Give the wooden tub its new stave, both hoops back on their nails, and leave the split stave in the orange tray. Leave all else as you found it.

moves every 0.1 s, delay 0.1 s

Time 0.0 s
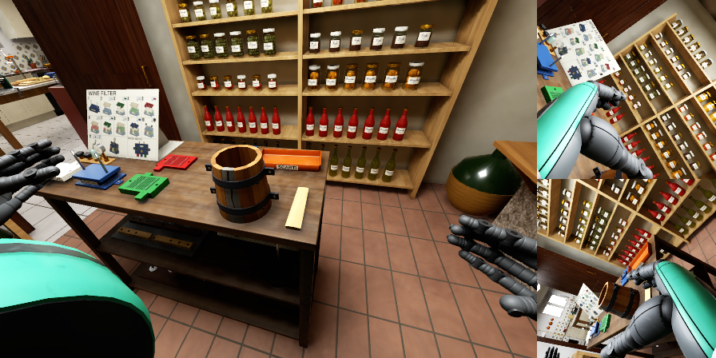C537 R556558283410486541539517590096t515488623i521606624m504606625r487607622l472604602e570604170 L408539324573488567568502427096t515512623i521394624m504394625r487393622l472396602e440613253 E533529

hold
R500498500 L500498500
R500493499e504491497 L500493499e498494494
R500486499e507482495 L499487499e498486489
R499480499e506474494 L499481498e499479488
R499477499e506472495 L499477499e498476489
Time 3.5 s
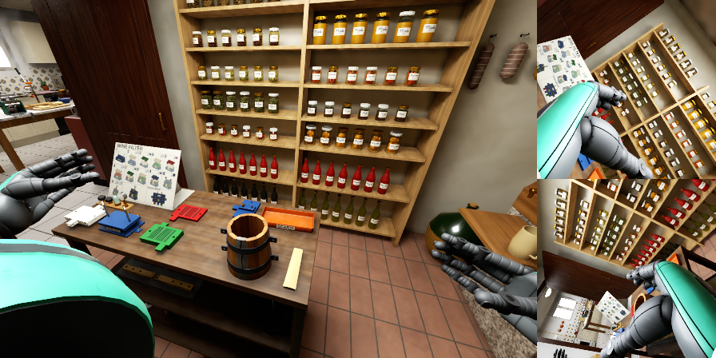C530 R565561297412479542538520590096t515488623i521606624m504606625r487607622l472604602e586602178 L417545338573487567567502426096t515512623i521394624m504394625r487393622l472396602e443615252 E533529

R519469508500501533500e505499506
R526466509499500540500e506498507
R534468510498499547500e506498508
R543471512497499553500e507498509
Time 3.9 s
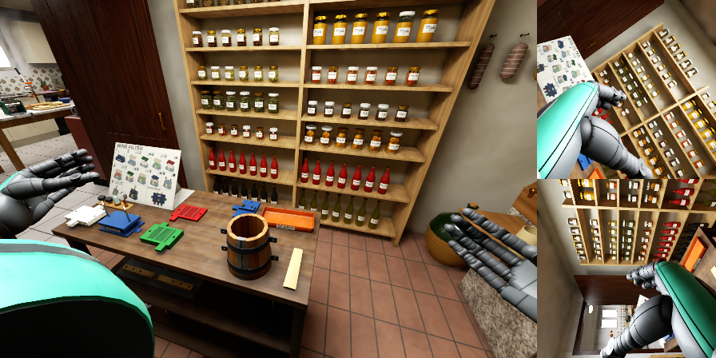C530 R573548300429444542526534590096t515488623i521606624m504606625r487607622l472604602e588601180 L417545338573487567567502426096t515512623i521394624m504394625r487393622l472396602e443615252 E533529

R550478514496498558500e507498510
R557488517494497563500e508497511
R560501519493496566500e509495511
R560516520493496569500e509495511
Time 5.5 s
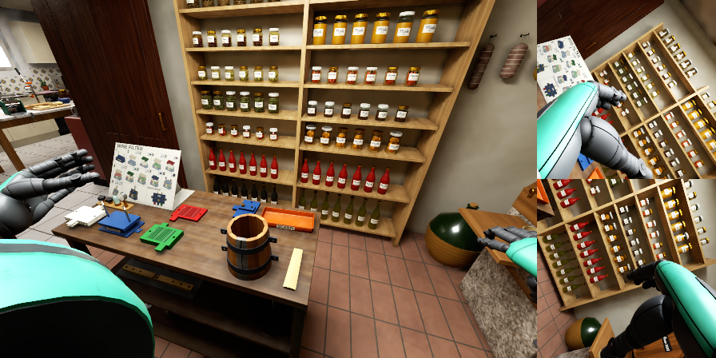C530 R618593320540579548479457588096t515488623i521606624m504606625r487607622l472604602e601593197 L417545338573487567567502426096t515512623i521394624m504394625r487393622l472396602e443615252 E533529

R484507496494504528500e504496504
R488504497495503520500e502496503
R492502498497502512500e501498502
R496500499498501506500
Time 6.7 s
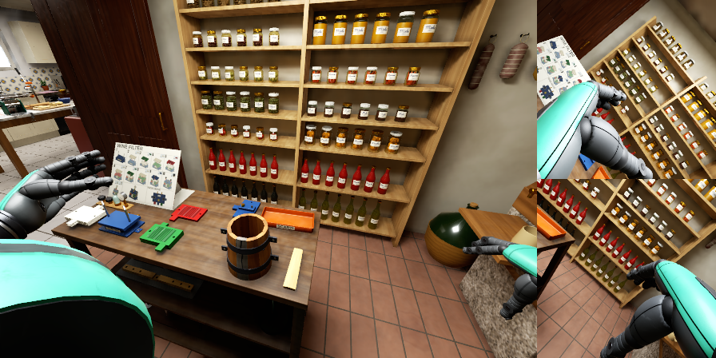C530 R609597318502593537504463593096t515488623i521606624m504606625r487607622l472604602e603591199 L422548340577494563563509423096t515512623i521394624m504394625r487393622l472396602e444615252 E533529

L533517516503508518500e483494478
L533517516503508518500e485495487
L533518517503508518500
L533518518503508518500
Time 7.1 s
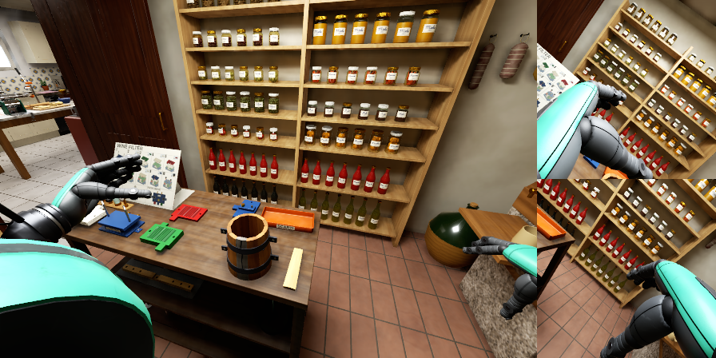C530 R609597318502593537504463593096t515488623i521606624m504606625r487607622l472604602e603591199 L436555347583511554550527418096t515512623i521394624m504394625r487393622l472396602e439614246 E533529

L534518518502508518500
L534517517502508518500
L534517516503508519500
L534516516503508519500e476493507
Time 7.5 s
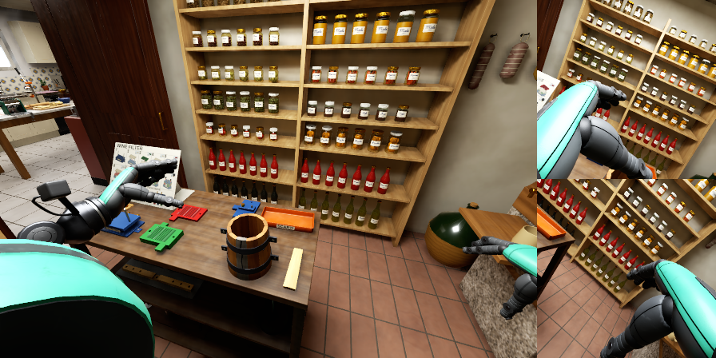C530 R609597318502593537504463593096t515488623i521606624m504606625r487607622l472604602e603591198 L449563353584530545532541414096t515512623i521394624m504394625r487393622l472396602e436613248 E533529

L534516517503508518500e464488506
L534517517503508518500e466488511
L534518517503508518500
L535517517503507518500
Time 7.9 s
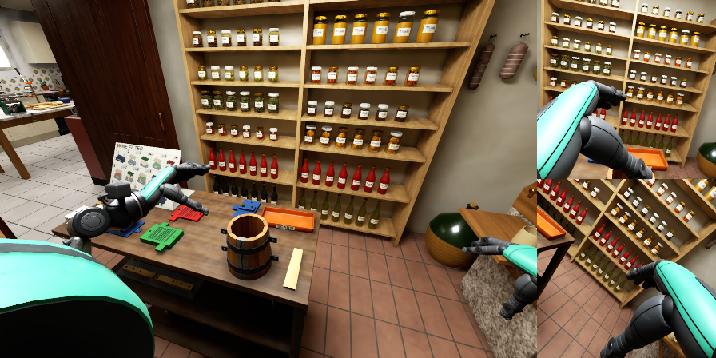C530 R609597318502593537504463593096t515488623i521606624m504606625r487607622l472604602e603591199 L463571360578550538510550414096t515512623i521394624m504394625r487393622l472396602e425610252 E533529

L535517517503507518500
L535516517503508518500
L535516517503508519500
L535517517503508519500
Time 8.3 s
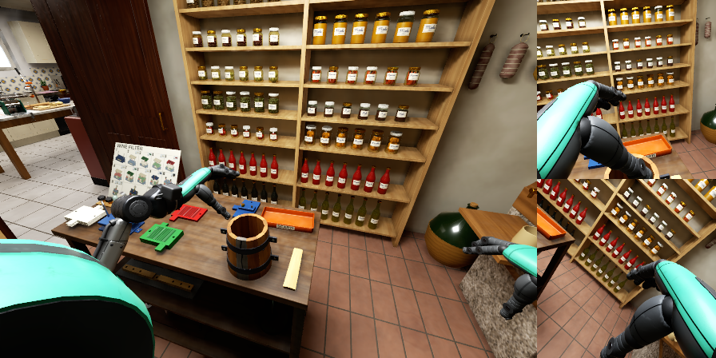C530 R609597318502593537504463593096t515488623i521606624m504606625r487607622l472604602e603591199 L477579366567567532487553416096t515512623i521394624m504394625r487393622l472396602e420608263 E533529

L535517516503507518500
L535517516503508518500
R500500500 L535516517503508518500
L535516517503508518500
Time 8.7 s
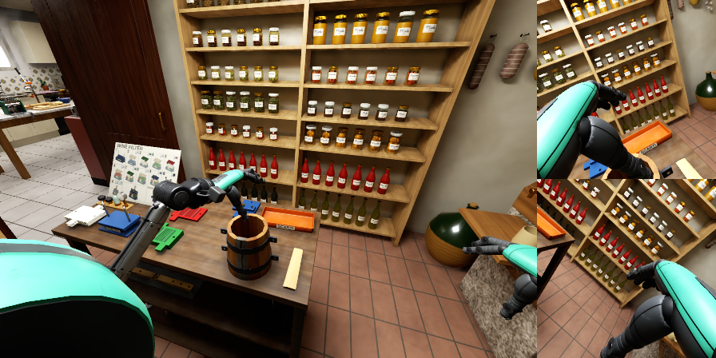C530 R609597318502593537504463593096t515488623i521606624m504606625r487607622l472604602e603591199 L491587372551581528464550421096t515512623i521394624m504394625r487393622l472396602e417603277 E533529

L535517517503507517500
L534517516503507517500
L532515515503507516500
L524510511503505512500
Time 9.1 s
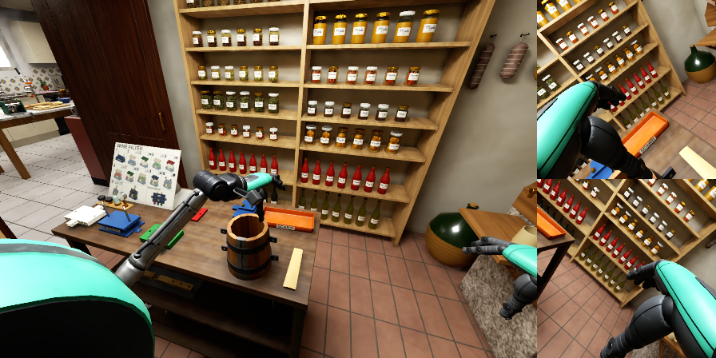C530 R609597318502593537504463593096t515488623i521606624m504606625r487607622l472604602e603591199 L504595379533591526444541428096t515512623i521394624m504394625r487393622l472396602e420598293 E533529

L516506508502503508500
L507502504
hold
L500499500
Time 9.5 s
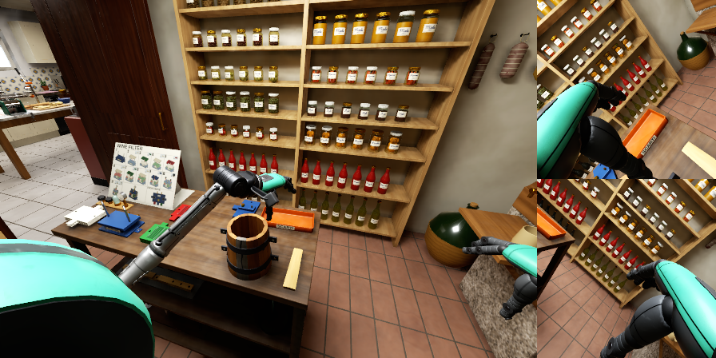C530 R609597318502593537504463593096t515488623i521606624m504606625r487607622l472604602e603591199 L509598382525593527437537432096t515512623i521394624m504394625r487393622l472396602e425595301 E533529

hold
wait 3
B500503500
B499507500
B498513500
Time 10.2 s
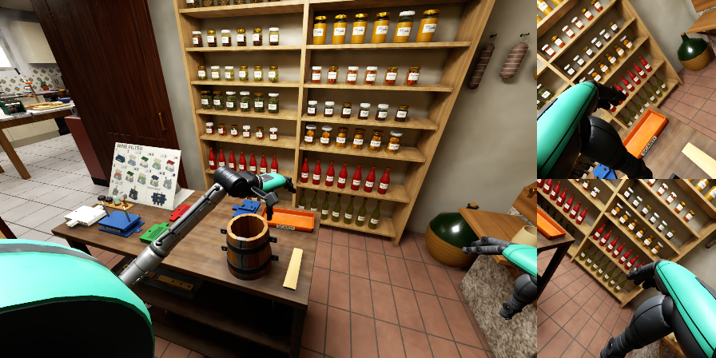C530 R609597318502593537504463593096t515488623i521606624m504606625r487607622l472604602e602591199 L510597382525593527437537431096t515512623i521394624m504394625r487393622l472396602e425595301 E533529

B497518500
B497524501
B496529501
B496534501
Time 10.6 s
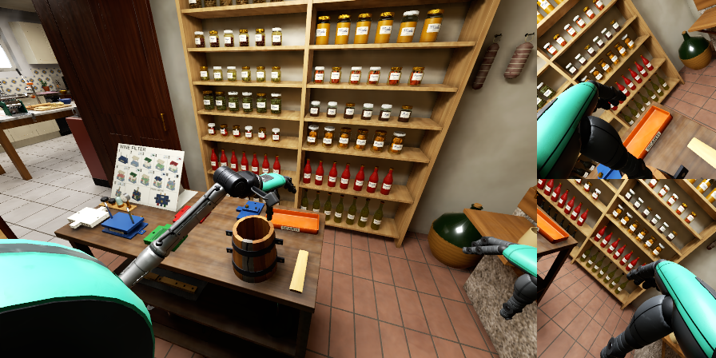C530 R609597318502593537504463593096t515488623i521606624m504606625r487607622l472604602e602591199 L510597382525593527437537431096t515512623i521394624m504394625r487393622l472396602e425596301 E533529

B495538500
B495542500
B494546500
B493550501
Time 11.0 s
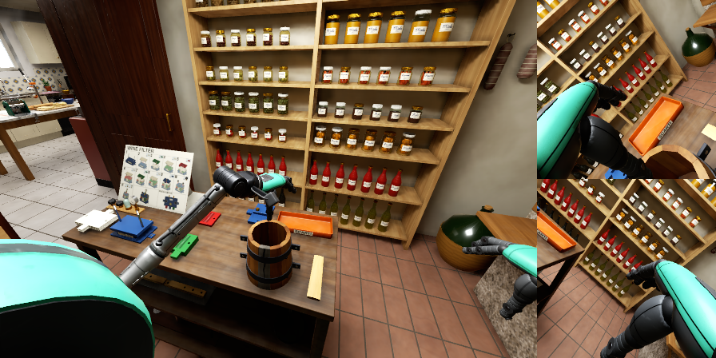C530 R609598318502593537504463593096t515488623i521606624m504606625r487607622l472604602e602591199 L510597382525593527437537431096t515512623i521394624m504394625r487393622l472396602e424595301 E533529

B493553501
B493555501
L499500500 B493557501
B492558501
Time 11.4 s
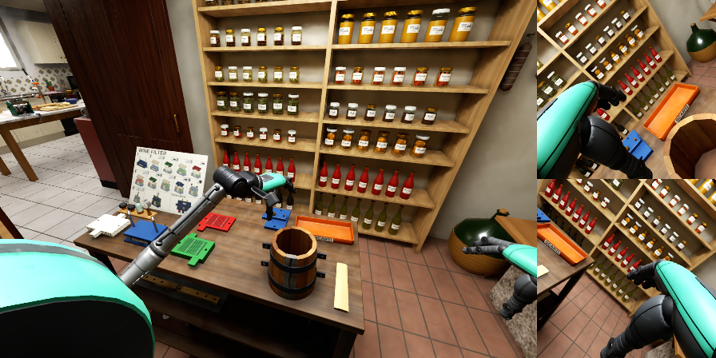C530 R609597318502593537504463593096t515488623i521606624m504606625r487607622l472604602e603591199 L510597382525593527437537431096t515512623i521394624m504394625r487393622l472396602e425595301 E533529

B492559501
B492559501
B492560501
B492559501
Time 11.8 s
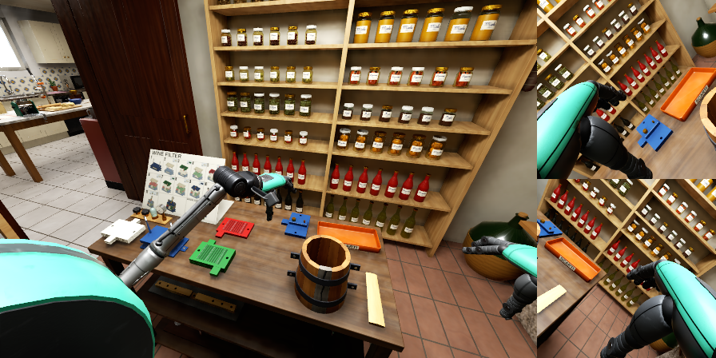C530 R609597318502593537504463593096t515488623i521606624m504606625r487607622l472604602e603591199 L510598382525593527437537431096t515512623i521394624m504394625r487393622l472396602e425595300 E533529

B492558501
B493555501
B493553500
B494550500
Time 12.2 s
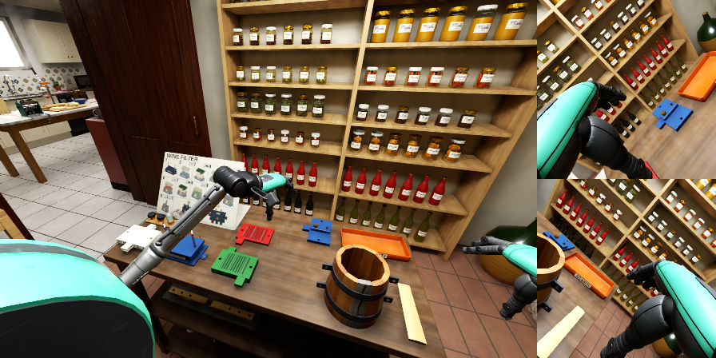C530 R609597318502593537504463593096t515488623i521606624m504606625r487607622l472604602e603591198 L510598382525593527437537431096t515512623i521394624m504394625r487393622l472396602e425596300 E533529

B494548501
B494544501
B494540501
B496535500
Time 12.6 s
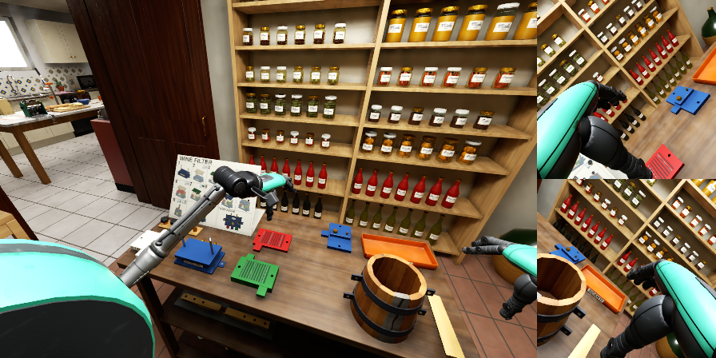C530 R609597318502593537504463593096t515488623i521606624m504606625r487607622l472604602e603591198 L510598382525593527437537431096t515512623i521394624m504394625r487393622l472396602e425596300 E533529

B496530500
B497525500
B497520501
B498515501
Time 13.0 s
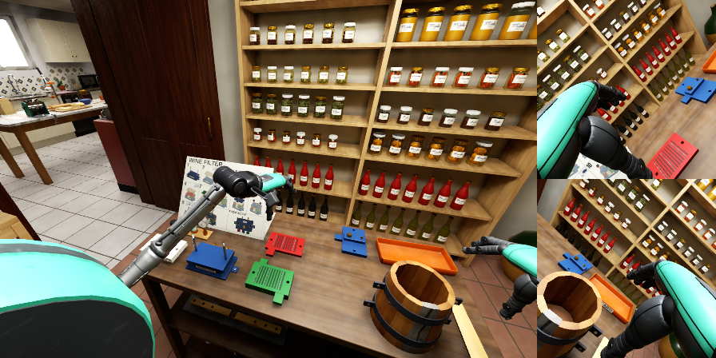C530 R609597318502593537504463593096t515488623i521606624m504606625r487607622l472604602e603591198 L510598382525593527437537431096t515512623i521394624m504394625r487393622l472396602e425595300 E533529

B498509500
hold
hold
hold
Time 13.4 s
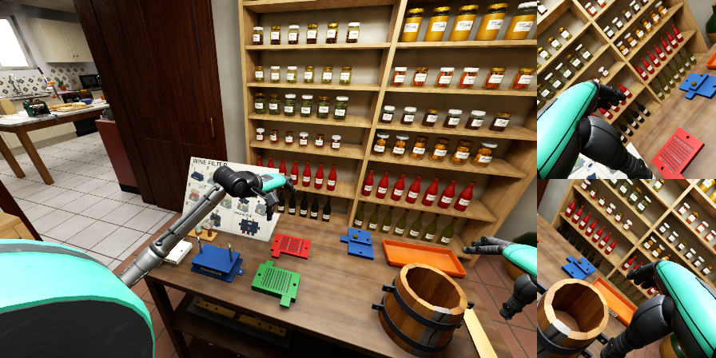C530 R609597318502593537504463593096t515488623i521606624m504606625r487607622l472604602e603591198 L510598382526593527437537431096t515512623i521394624m504394625r487393622l472396602e426595300 E533529

hold
hold
hold
hold
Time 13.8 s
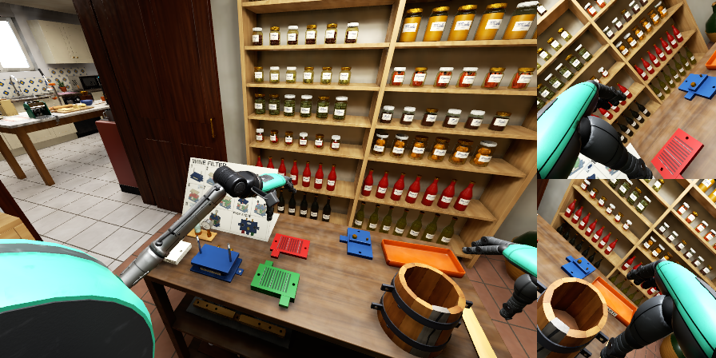C530 R609597318502593537504463593096t515488623i521606624m504606625r487607622l472604602e602591199 L510598382525593527437537431096t515512623i521394624m504394625r487393622l472396602e425596300 E533529

hold
hold
E497502
E479512
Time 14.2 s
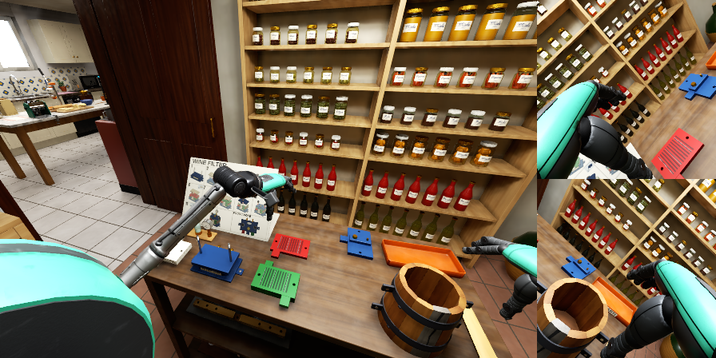C530 R609597318502593537504463593096t515488623i521606624m504606625r487607622l472604602e603591199 L510598382525593527437537431096t515512623i521394624m504394625r487393622l472396602e425596300 E533529

E448530
E414550
E390565
E385568
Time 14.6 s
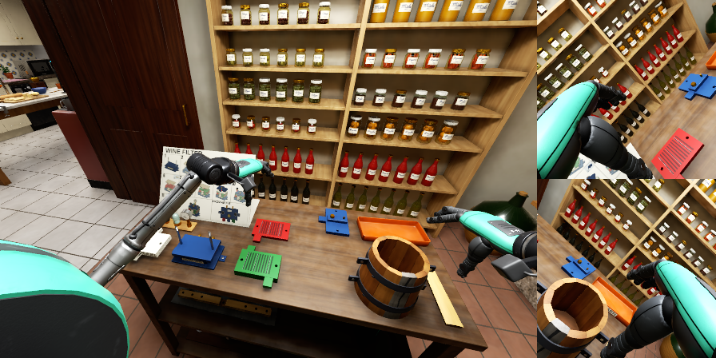C535 R593595334496593537490463592096t515488623i521606624m504606625r487607622l472604602e606589215 L486595382521593531449537423096t515512623i521394624m504394625r487393622l472396602e414593288 E524534

E401559
E434539
hold
hold
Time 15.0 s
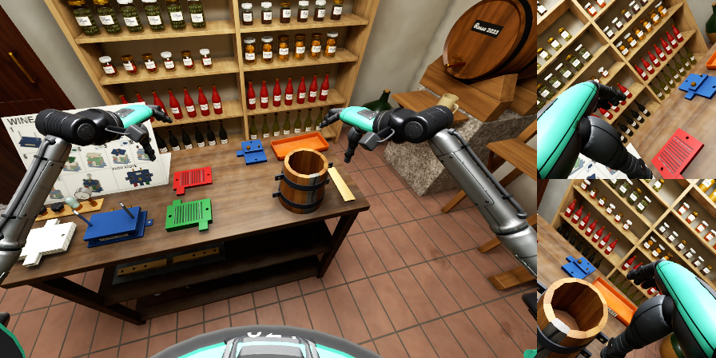C550 R541590365481593532453463580096t515488623i521606624m504606625r487607622l472604602e601583262 L423590364506593537485537408096t515512623i521394624m504394625r487393622l472396602e397588250 E499548

hold
hold
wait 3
Li499500500m500505500r500501500
Li497500500m500529496r500518501l500505503
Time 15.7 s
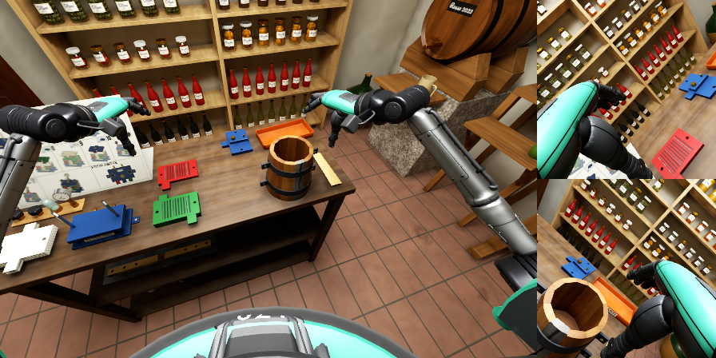C551 R534589367480593531449463578096t515488623i521606624m504606625r487607622l472604602e599583267 L417589361504593537490537408096t515512623i521394624m504394625r487393622l472396602e396587245 E497550

Li496500500m501554477r501547490l503533506
Li495500500m502553460r502563461l507560489
Lm502532455r502546449l507558460
Lm501511470r502519456l502531454
